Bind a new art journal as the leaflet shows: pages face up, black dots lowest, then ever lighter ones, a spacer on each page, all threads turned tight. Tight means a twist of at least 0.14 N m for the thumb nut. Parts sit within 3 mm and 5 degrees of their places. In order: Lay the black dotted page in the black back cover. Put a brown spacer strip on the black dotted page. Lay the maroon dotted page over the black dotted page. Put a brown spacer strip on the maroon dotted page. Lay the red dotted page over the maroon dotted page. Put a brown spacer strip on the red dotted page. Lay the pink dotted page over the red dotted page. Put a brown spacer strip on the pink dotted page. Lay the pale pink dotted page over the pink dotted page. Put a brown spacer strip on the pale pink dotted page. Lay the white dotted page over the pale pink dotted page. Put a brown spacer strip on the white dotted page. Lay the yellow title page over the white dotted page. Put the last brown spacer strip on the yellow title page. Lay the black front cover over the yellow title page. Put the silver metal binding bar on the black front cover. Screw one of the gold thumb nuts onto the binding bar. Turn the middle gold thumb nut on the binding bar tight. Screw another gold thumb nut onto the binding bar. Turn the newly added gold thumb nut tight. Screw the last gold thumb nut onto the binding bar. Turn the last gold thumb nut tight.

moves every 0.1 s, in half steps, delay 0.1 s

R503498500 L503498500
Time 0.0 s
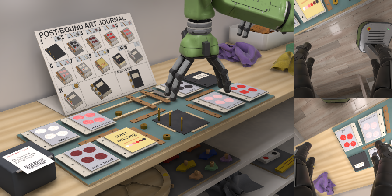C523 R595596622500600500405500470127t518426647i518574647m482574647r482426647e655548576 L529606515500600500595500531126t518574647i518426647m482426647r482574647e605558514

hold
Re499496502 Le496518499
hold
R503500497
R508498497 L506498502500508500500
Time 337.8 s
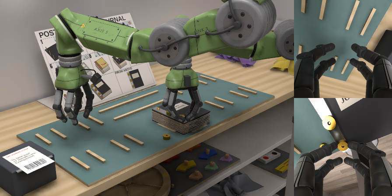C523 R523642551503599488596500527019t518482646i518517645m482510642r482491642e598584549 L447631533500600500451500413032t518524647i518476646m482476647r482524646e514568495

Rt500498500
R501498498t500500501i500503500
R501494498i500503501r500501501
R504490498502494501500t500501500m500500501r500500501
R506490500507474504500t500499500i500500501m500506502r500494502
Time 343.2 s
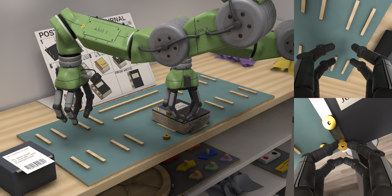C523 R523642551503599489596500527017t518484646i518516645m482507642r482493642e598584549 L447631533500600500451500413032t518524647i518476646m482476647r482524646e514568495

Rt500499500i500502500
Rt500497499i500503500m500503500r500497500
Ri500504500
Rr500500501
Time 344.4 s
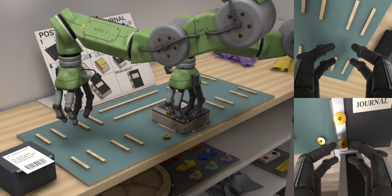C523 R525640552501600499578500563026t518480646i518521646m482519646r482481646e601583548 L447631533500600500451500413032t518524647i518476646m482476647r482524646e514568495

R505498510491440489500
R503498508490440487500
R503500505493456489500
R503506503497480495500
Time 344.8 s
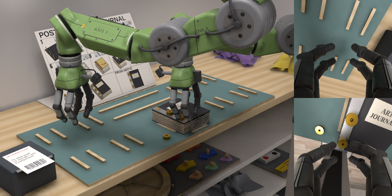C523 R526639553509599495545500589027t518479646i518522647m482521647r482479646e598580548 L447631533500600500451500413032t518524647i518476646m482476647r482524646e514568495

hold
hold
hold
hold
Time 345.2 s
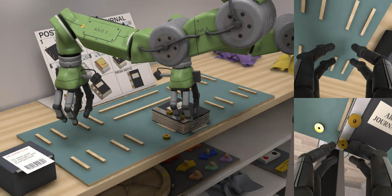C523 R526640553511599495541500591027t518479646i518522647m482521647r482479646e596580549 L447631533500600500451500413032t518524647i518476646m482476647r482524646e514568495

R502504501i500499500m500499500
R502506501t500506500i500493500m500495500r500506500
R502506501t500510500i500490500r500510500
R501506498t500507500i500495500m500495500
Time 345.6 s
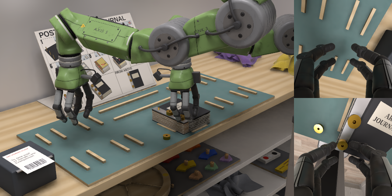C523 R526641554511599495541500591022t518482646i518519647m482519647r482481646e596580549 L447631533500600500451500413032t518524647i518476646m482476647r482524646e514568495

Rt500499500m500495500r500505500
R504508498i500500499m500495500r500503500
Rt500507498i500492498m500494498r500506498
R503508500t500517494i500479492m500482491r500518491
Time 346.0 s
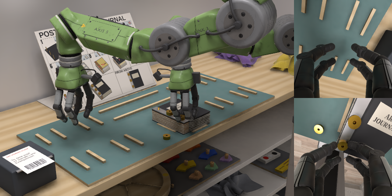C523 R526641554511599495542500591019t518482647i518517646m482513647r482489646e596580549 L447631533500600500451500413032t518524647i518476646m482476647r482524646e514568495

Rt500525489i500468484m500472484r500528483
R504506498498504499500t500526487i500465481m500474484r500527483
R504506495498524499500r500525485
R502506494498546499500i500466482r500524485
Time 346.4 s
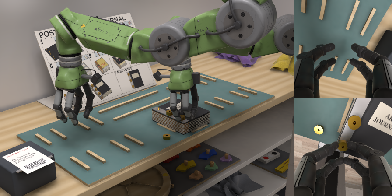C523 R526642554510599495544500590014t518485647i518515645m482506643r482496643e596580549 L447631533500600500451500413032t518524647i518476646m482476647r482524646e514568495

R501506493498558499500
R499506492498560499500
R498506493498562499500
R498506493498562499500
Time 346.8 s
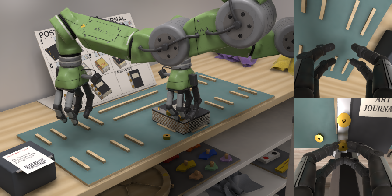C523 R525642552507599491575500566014t518485647i518515645m482506643r482496643e596582549 L447631533500600500451500413032t518524647i518476646m482476647r482524646e514568495

R497504495498562499500i500467483m500477486
R497502495498558499500
R498502496498538499500
hold
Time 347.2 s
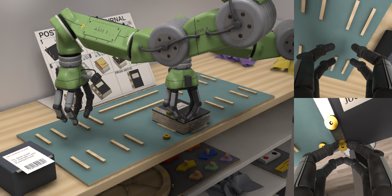C523 R523642552504599489595500530014t518485647i518515645m482506643r482496643e597584549 L447631533500600500451500413032t518524647i518476646m482476647r482524646e514568495

hold
hold
hold
R501500498500500500500
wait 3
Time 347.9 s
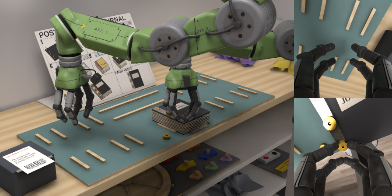C523 R523642552504599489596500528014t518485646i518515645m482506643r482496643e597584549 L447631533500600500451500413032t518524647i518476646m482476647r482524646e514568495

Rt501515493i499479491m500485492r500514492
Rt500503499i500496499m500497499r500503499
Rt500499500i500501500m500501500r500499500
R503500500t500499500i500501500m500502500r500498500
Rt500498500i500501500m500503500r500498500
Rt500498500i500502500r500497500
Rt500495499i500506500m500508501r500490501
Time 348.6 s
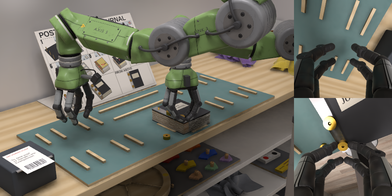C523 R523641552504599489596500527019t518483647i518517646m482509644r482493643e597584549 L447631533500600500451500413032t518524647i518476646m482476647r482524646e514568495

Ri500508501m500510502r500488502
Rt501497500i500509501m500509502r500489502
Ri500508502m500506502r500493502
R503498500
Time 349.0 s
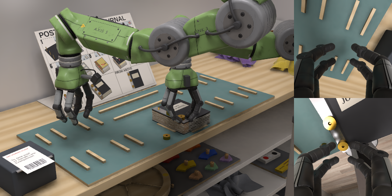C523 R523641552504599489596500527029t518478646i518523646m482519646r482482645e597584549 L447631533500600500451500413032t518524647i518476646m482476647r482524646e514568495

R504494498i500506502m500502501r500498501
R504492498502492501500r500498501
R506492500507470504500i500501500
R510494501512450508500i500495499r500499500
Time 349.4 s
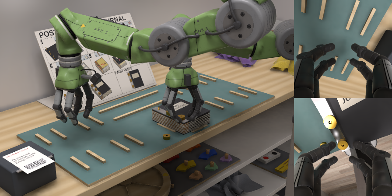C523 R523640551504599490595500532035t519478647i518529647m482521647r482479647e598584549 L447631533500600500451500413032t518524647i518476646m482476647r482524646e514568495

R513496500513440509500i500493499
R511496502510440506500
R509496505501440498500
R506498508494440492500
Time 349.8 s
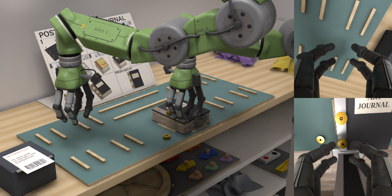C523 R525640552501600499574500567029t519478647i518523647m482521647r482479646e601583548 L447631533500600500451500413032t518524647i518476646m482476647r482524646e514568495

R502498510489440488500
R502498507492448488500
R503504503495470493500
R504508501
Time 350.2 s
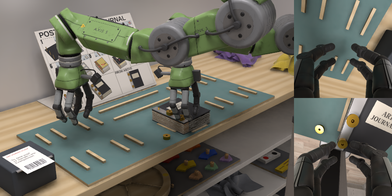C523 R526640554511599495543500590028t519478647i518522647m482521647r482479646e597580549 L447631533500600500451500413032t518524647i518476646m482476647r482524646e514568495

R503504500
hold
hold
hold
R503502500t500505500i500496500m500495500r500504500
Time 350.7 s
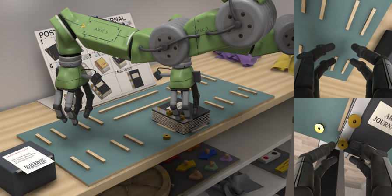C523 R526641554511599495541500591028t519478647i518522647m482521647r482479646e596580549 L447631533500600500451500413032t518524647i518476646m482476647r482524646e514568495

R503506500t500510500i500490500r500510500
R503506500t500505500i500490500m500495500r500510500
R501506498t500501500i500495500m500495500r500505500
Ri500501500m500495500r500503500
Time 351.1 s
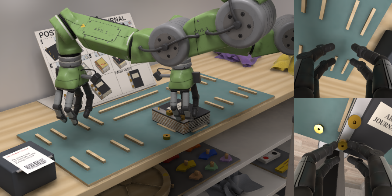C523 R526641554511599495542500591018t518483647i518516647m482516647r482487647e596580549 L447631533500600500451500413032t518524647i518476646m482476647r482524646e514568495

R504508498t500507498i500493498m500494498r500506498
R503508500t500516493i500479491m500482491r500519491
Rt500524489i500468484m500472484r500529483
Rt500526487i500465481m500473484r500527483
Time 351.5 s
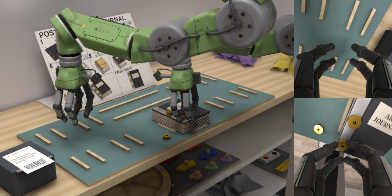C523 R526642554510599495542500591015t518484647i518515646m482507643r482495643e596580549 L447631533500600500451500413032t518524647i518476646m482476647r482524646e514568495

R504506498498504499500m500476485
R501506496498524499500r500524485
R501506493498546499500i500466482
R499506492498558499500
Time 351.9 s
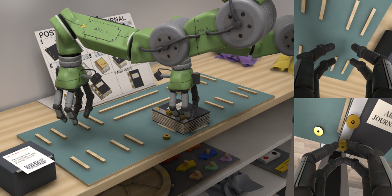C523 R526642553510599494551500586014t518485646i518515645m482506643r482496643e596581549 L447631533500600500451500413032t518524647i518476646m482476647r482524646e514568495

R498506493498562499500
R498506493498562499500
R498506493498562499500
R497504495498562499500
